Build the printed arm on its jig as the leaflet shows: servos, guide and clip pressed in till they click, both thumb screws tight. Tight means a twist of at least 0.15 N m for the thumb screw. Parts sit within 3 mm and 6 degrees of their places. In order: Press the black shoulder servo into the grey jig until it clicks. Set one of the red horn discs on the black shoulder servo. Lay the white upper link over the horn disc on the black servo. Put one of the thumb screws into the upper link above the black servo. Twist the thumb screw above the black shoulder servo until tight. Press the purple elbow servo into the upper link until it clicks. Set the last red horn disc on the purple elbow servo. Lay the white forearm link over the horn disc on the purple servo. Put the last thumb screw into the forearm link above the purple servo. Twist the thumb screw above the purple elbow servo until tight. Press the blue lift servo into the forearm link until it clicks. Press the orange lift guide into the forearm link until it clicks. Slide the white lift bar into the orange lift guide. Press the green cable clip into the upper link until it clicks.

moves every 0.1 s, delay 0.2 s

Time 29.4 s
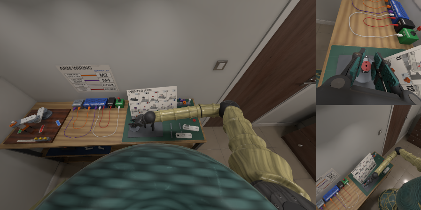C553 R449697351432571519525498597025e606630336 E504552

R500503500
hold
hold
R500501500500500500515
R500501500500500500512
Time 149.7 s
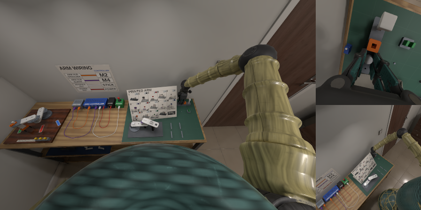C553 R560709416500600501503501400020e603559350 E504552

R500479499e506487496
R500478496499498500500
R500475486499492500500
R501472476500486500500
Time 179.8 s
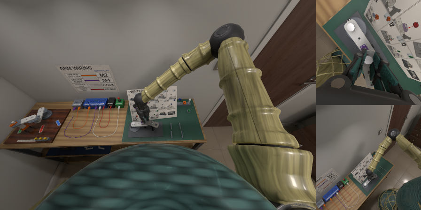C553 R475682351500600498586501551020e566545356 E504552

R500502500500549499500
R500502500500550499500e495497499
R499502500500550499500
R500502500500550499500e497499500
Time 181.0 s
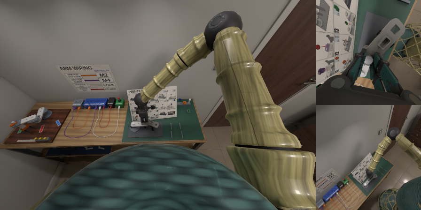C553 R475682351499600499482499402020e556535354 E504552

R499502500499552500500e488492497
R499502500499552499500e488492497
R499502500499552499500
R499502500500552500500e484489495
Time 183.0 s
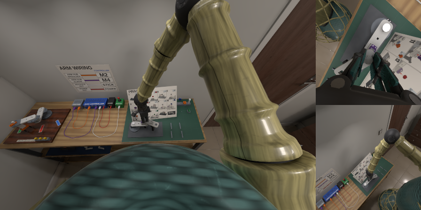C553 R475682351500600499468501595035e527516342 E504552

R501500500500456501500e529514514
R501500501500447500500
R501500501500446500500e530518513
R499500499500447501500
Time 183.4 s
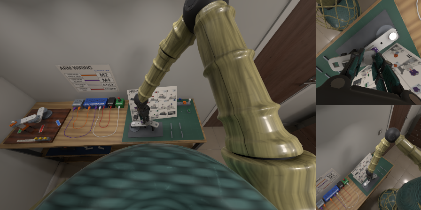C553 R475682351500600499423501564031e536521346 E504552

R499500499500448501500e525516510
R500500500500448500500e521516509
R500501500500448500500
R500501500500448501500e516513505
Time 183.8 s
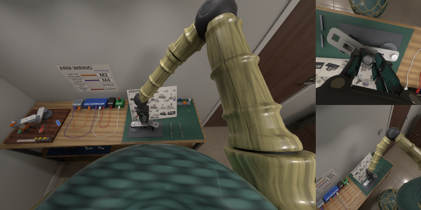C553 R475682351500600499401500490031e548528351 E504552

R500500500500449501500e517513505
R500500500501449501500e513510504
R500499500501448501500e512510504
R500500499500448500500
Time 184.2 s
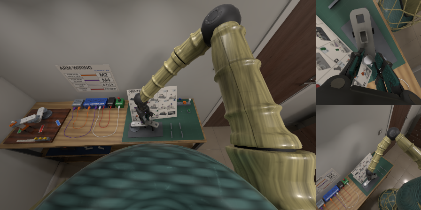C553 R475682351499600499437499422031e554533353 E504552

R500500500500448500500e510510503
R499500500500448501500
R500500500500448501500e508508502
R501500500501449500500e507508502
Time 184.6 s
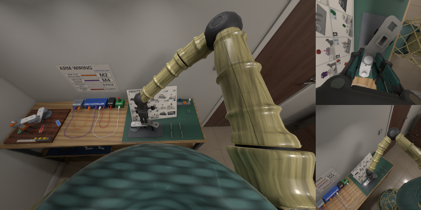C553 R475682351499600498511498401031e559537354 E504552

R500500499500450501500
R499500499500451501500e507507502
R500500500500451501500
R500500500500451500500e504505501
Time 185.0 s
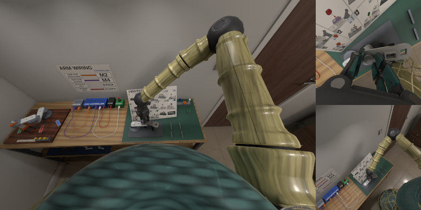C553 R475682351499600498577499436031e562540355 E504552

R500500500501450500500
R500500500501450501500e505505501
R500500500500451501500
R500500500500451500500e503505501
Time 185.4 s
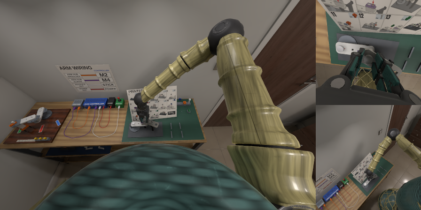C553 R475682351500600499600500507031e564542355 E504552

R500500500500451500500
R499500500500451501500e505505501
R499500500500450501500e505505501
R500500499500449501500e504505501
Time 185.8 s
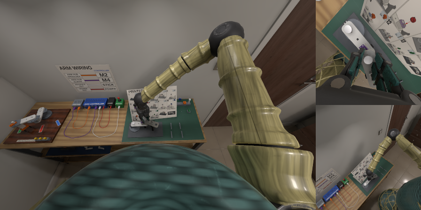C553 R475682351500600499569501573031e565544356 E504552

R501500500500457500500
R500500500500476500500
hold
hold
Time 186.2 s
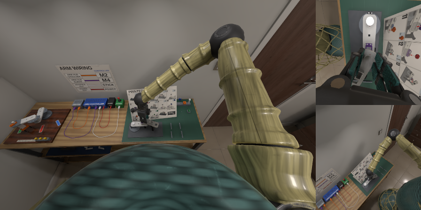C553 R475682351500600498516502599031e566545356 E504552

R501500500500500500487
hold
hold
R499499500500501500496
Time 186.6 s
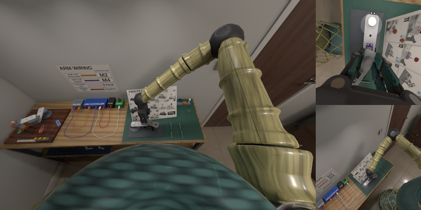C553 R475682351500600498515502599021e566545356 E504552

R499500500500508500500e500501500
R500500500500527500500e500501500
R500500500500544499500e499499500
R500501500500549499500e498499500
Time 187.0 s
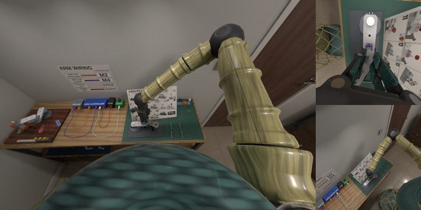C553 R475682351500600498534502594020e566545356 E504552

R499501499500550499500
R499501499500550499500e496498500
R499502500500550499500
R500502500500550500500e496497499
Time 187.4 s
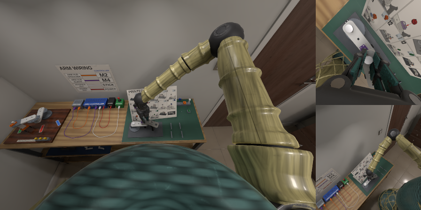C553 R475682351500600498589501546020e565544356 E504552

R500502500500551500500e497498499
R500502500500551499500
R500502500499550499500e496498500
R500502500500550499500
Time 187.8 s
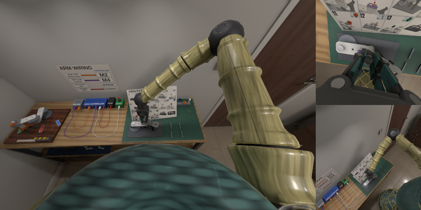C553 R475682351500600499596500471020e563541355 E504552

R500502500500550499500e494496499
R500502500500550499500
R500502500500550500500e495497499
R500502500500550500500
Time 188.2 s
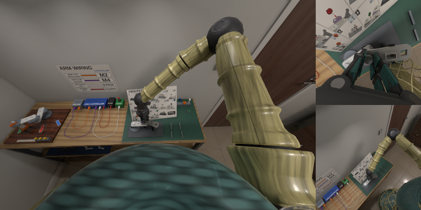C553 R475682351500600499550499413020e560539355 E504552

R500502500499551499500e493496499
R500502500499551499500e492496499
R500502500500551499500e490493498
R499502500500551499500e490493498
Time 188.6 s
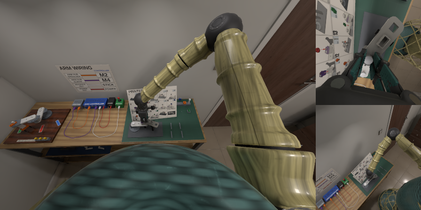C553 R475682351500600499476499403021e558536354 E504552

R499502500500551500500
R500501500500552500505e489492497
R499501500500552500500
R499501500500544500500e489493497
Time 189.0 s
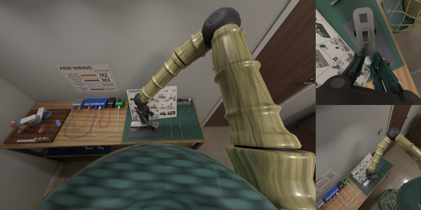C553 R475683351500600499416499446021e553533353 E504552

R499501500499525500500
hold
R500500500500502500500
hold
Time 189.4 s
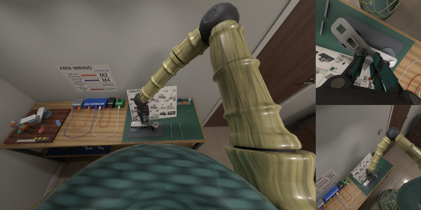C553 R475683351500600498401500484021e551531352 E504552

hold
hold
R499500500500513500500
R499500500500526500500
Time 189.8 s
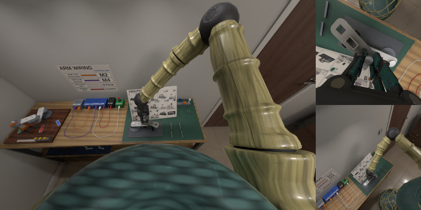C553 R475683351500600499401500485020e551531352 E504552

R499500500500531499500e491494497
R499500500500531499500
R500500500500529500500
R500500500500525500500e492494497
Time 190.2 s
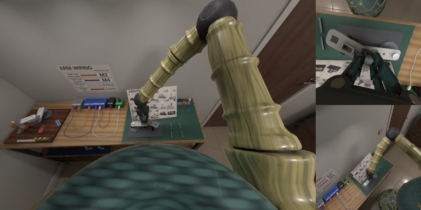C553 R475683351500600499403501526021e546527351 E504552

R499500500500515500500
hold
hold
hold
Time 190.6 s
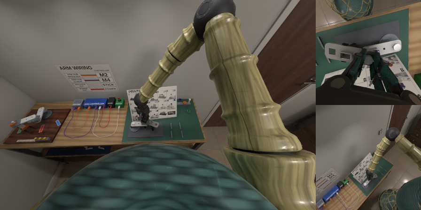C553 R475683351500600499412501548020e544526350 E504552

R499499499500500500515
R499498499500500500514
R500498500
hold
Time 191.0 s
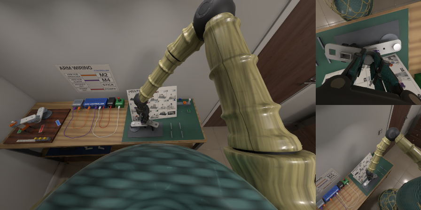C553 R475682351500600499412501548035e544525350 E504552

hold
hold
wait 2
R500500500500500500483
hold
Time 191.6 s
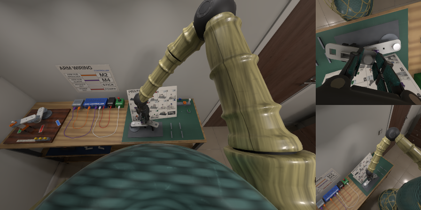C553 R475682351500600499412501548034e544525350 E504552

hold
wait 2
R499502499500500500496
hold
hold
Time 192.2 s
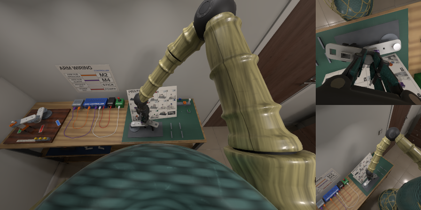C553 R475682351500600499412501548020e544525350 E504552

R500502500500513500500
R499502500500526500500e490495497
R499502499500531500500
R499502500500532500500
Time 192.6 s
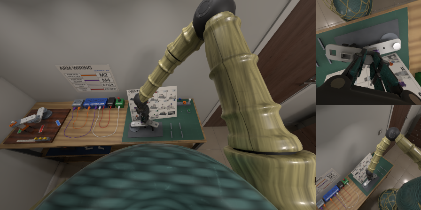C553 R475682351500600499419501559021e542524349 E504552

R499502500499530500500e486493495
R499501500500525500500e490495496
R499501500500515500500
R499501500500506500500
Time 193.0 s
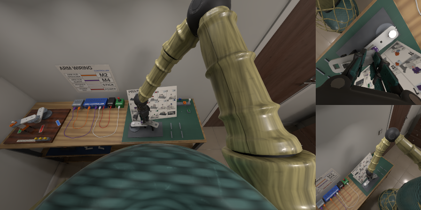C553 R475683351500600498452501587021e536521347 E504552

hold
hold
R499500500
R499499500500501500515
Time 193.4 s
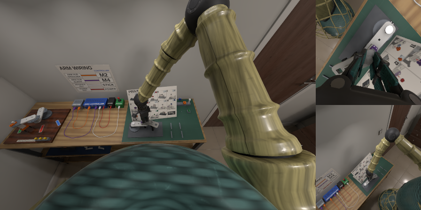C553 R475683351500600499459501591020e536521347 E504552

R499498500500501500514
hold
hold
hold
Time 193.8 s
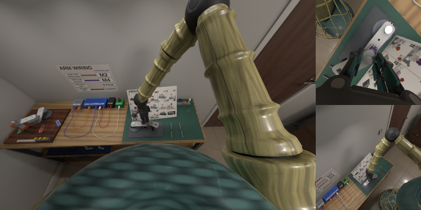C553 R475682351500600499460501592034e536520346 E504552

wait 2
R506487502500500502500
R514477506499501503500
R529480513497503506500e557494503
R543491519496505508500e578507507
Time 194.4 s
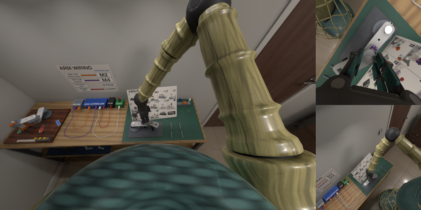C553 R477679352499600499460501592034e543517345 E504552

R550498523496506510500e587515505
R550501523496505510497e580516499
R549502522497505510500e568511494
R548502521497505510500e561509490
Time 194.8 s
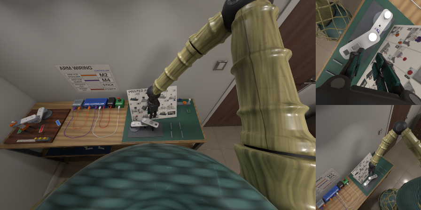C553 R495675360486599494467501594034e576521346 E504552

R549502522497506510500e561512487
R550503522497506510500e562518485
R550503523497506510500e561521483
R549503523498505510497e560523480
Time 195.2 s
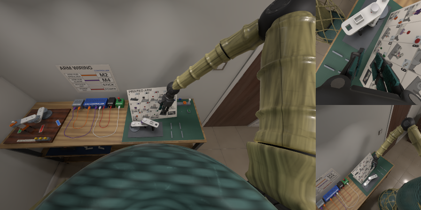C553 R517676369470595491475501597031e604526341 E504552

R547503523498505510500e563531476
R546503524498505510496e565540472
R546505526499506511500
R545507529499506511500
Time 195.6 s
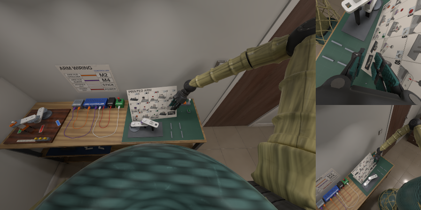C553 R538677380455589491483501598026e631540330 E504552

R537511535499506511500
R527515542499507511500
R515519546499506510500e507551500
R507522548500506510500
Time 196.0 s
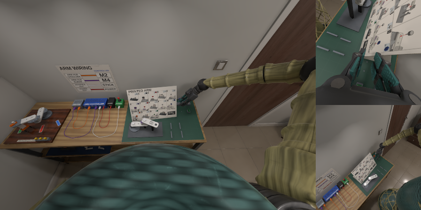C553 R556681394440580494491501600026e646561322 E504552

R502524549501506509500
R500524549501506509500
R498525547501506509500
R496527542501505508500e474548515
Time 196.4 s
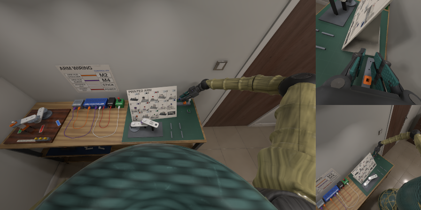C553 R560691415429570499499501600026e641582327 E504552

R495524530501504505500e478538511
R496520518501503503500e485527505
R497511508
hold
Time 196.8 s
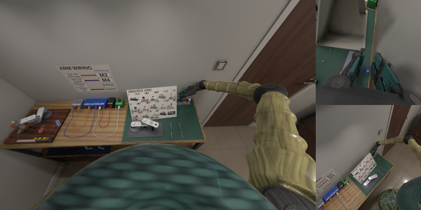C553 R560701430422563503505501600026e632598332 E504552

R497500500
hold
hold
hold
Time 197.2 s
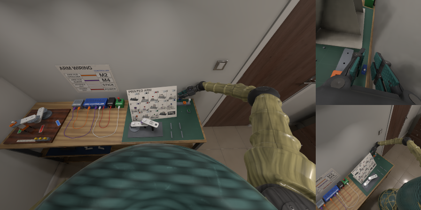C553 R559703432422562504506501600026e631600333 E504552

R500506499500501500503
R501513499
R501516499500501500500
R500513500500501500495
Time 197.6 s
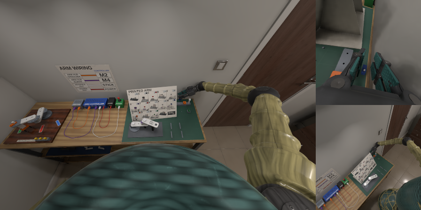C553 R560705431422562505507501600029e630602333 E504552

R499507500
hold
R499499500
R500500499500500500476
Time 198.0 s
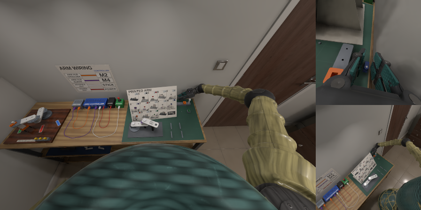C553 R560710431422562506508501600024e629604333 E504552

hold
hold
R499499500
hold
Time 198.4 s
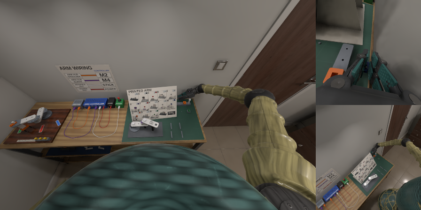C553 R560710431422562506508501600011e629604333 E504552

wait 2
R499489496
R498477491
R498470480500502500500
R497470468500503500500
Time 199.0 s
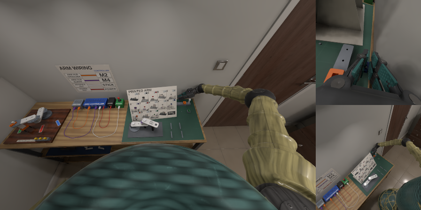C553 R559707430422562506508501600011e633600331 E504552

R497471460500503501500e538472472
R497472457500503501500e537474469
R496474455499504501500e533475470
R494476454499504501500e529477471
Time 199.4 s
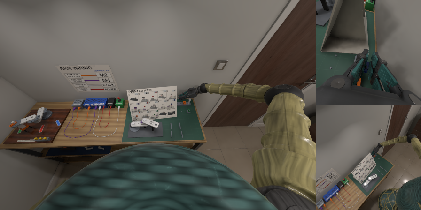C553 R558694416422562510513500599011e648587320 E504552

R489477455500503501500e524480474
R484478456500503501500
R477481459499503501500
R469484462499503501500
